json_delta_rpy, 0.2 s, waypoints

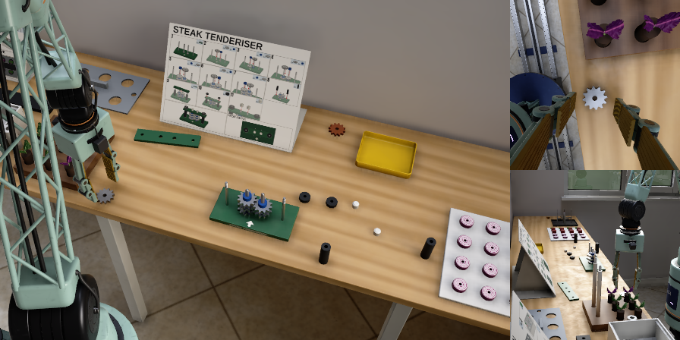R 457 172 61, 0 -1 -100, 97 -26 0, 71. Base. Camera -312 -502 1265, 61 19 -77, 31 -95 1

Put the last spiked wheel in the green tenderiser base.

{"arm": {"rotation": {"roll": 0.8, "pitch": -0.1, "yaw": 0.1}}, "base": {"forward": 0.1, "left": 0.1, "turn_left": 0.0}}
